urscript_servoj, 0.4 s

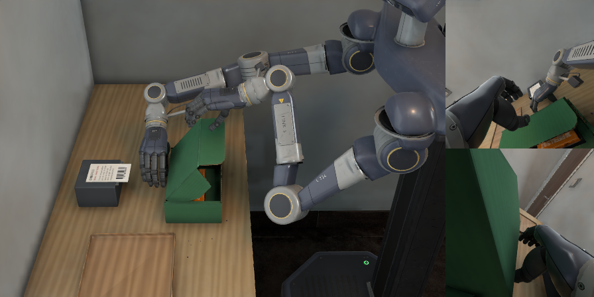R joints 6 75 -77 16 134 -77 -89, 633 -8 833, -8 37 -93, 6 93 37, 72, tips 15 3 124, 21 90 125, 4 90 125, -12 91 121, -27 92 108. L joints -8 52 -41 108 -14 -104 42, 520 -9 1022, 45 1 -89, -89 -1 -45, 44, tips 15 -17 125, 21 -76 125, 4 -76 125, -12 -77 122, -28 -79 109. Torso joints 497. Base. Camera 478 1131 1830, -1 -79 -62, -100 1 0
servoj([0.1028, 1.3090, -1.3478, 0.2733, 2.3358, -1.3501, -1.5604]) # right
rq_move(64) # right
set_thumb([0.015, 0.003, 0.124]) # right
set_index([0.021, 0.090, 0.125]) # right
set_middle([0.004, 0.090, 0.125]) # right
set_ring([-0.012, 0.091, 0.121]) # right
set_little([-0.027, 0.092, 0.108]) # right
servoj([-0.1364, 0.9119, -0.7211, 1.8866, -0.2394, -1.8180, 0.7327]) # left
rq_move(138) # left
set_thumb([0.015, -0.017, 0.125]) # left
set_index([0.021, -0.076, 0.125]) # left
set_middle([0.004, -0.076, 0.125]) # left
set_ring([-0.012, -0.077, 0.122]) # left
set_little([-0.028, -0.079, 0.109]) # left
set_torso([0.497])
set_base([0.000, 0.000, 0.0000])

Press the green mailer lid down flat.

servoj([0.1356, 1.2999, -1.3533, 0.3376, 2.3282, -1.3187, -1.5312]) # right
set_middle([0.004, 0.091, 0.125]) # right
set_ring([-0.013, 0.090, 0.122]) # right
set_little([-0.028, 0.093, 0.108]) # right
servoj([-0.1019, 0.8400, -0.7730, 1.9243, -0.2622, -1.7844, 0.7561]) # left
rq_move(137) # left
set_thumb([0.015, -0.017, 0.124]) # left
set_index([0.021, -0.077, 0.125]) # left
set_middle([0.004, -0.077, 0.125]) # left
set_ring([-0.012, -0.076, 0.122]) # left
set_little([-0.028, -0.078, 0.110]) # left
